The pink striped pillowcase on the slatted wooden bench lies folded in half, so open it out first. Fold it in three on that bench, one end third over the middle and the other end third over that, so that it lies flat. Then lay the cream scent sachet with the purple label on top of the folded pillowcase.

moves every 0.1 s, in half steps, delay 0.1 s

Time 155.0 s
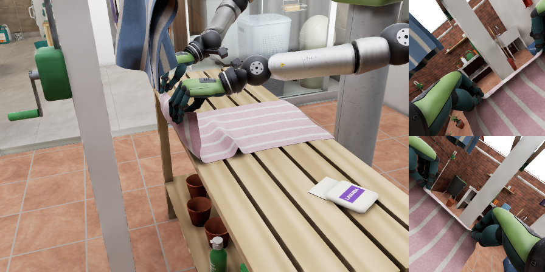C527 R469593520454582466434443451000t516543624i520554627m503547625r487547622l472549610e530552630 L483593471443582495582557508000t513457623i524451625m504448627r487453622l472451610e615560469

R579490523492500510500 L579488521499500514500
R581506523492500509500 L581504522497500512500
R575524522494500507500 L575524520498500510500
R570538519497500505500 L569540521499500506500
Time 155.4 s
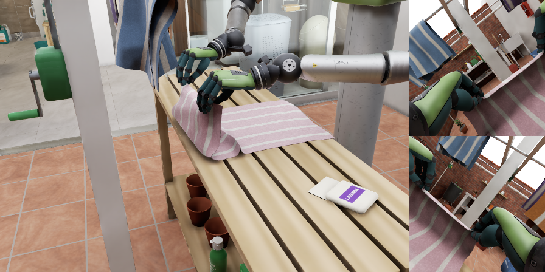C527 R486593525448576462438436455000t516543624i520554626m503547625r487547622l472549610e539556638 L500593475436576494576564507000t513457624i524451625m504448626r487453622l472451610e634571474

R566550518497500503500 L564550518499500504500
R562554517 L562552517499500504500
R558550516498500502500 L559550519
R556544516 L554544516500500502500
